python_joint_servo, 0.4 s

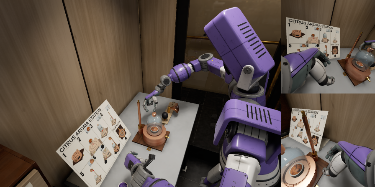R joints 92 56 -104 92 105 -30 19, 494 -165 998, -21 47 -86, 96 27 -9, 32, tips 15 25 124, 23 73 125, 6 71 125, -10 40 65. L joints 16 74 -27 112 102 -29 16, 397 217 1013, -7 -71 -70, -100 9 0, 44, tips 15 -17 124, 24 -76 125, 6 -76 125, -10 -40 66. Torso joints 531. Base. Camera 139 681 1749, 37 -74 -55, -91 -41 -5
right.servo_j([1.603, 0.983, -1.823, 1.609, 1.835, -0.522, 0.339])
right.gripper.move(0.032)
right.move_thumb(0.015, 0.025, 0.124)
right.move_index(0.023, 0.073, 0.125)
right.move_middle(0.006, 0.071, 0.125)
right.move_ring(-0.010, 0.040, 0.065)
left.servo_j([0.280, 1.287, -0.468, 1.956, 1.785, -0.506, 0.287])
left.gripper.move(0.044)
left.move_thumb(0.015, -0.017, 0.124)
left.move_index(0.024, -0.076, 0.125)
left.move_middle(0.006, -0.076, 0.125)
left.move_ring(-0.010, -0.040, 0.066)
torso.move(0.531)
base.move(0.000, 0.000, 0.000)

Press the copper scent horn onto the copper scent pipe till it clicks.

right.servo_j([1.472, 1.096, -1.676, 1.507, 2.139, -0.731, -0.362])
right.gripper.move(0.037)
right.move_thumb(0.015, 0.021, 0.124)
right.move_middle(0.006, 0.072, 0.125)
right.move_ring(-0.010, 0.040, 0.066)
left.servo_j([0.281, 1.284, -0.471, 1.952, 1.783, -0.509, 0.287])
left.move_ring(-0.010, -0.041, 0.065)
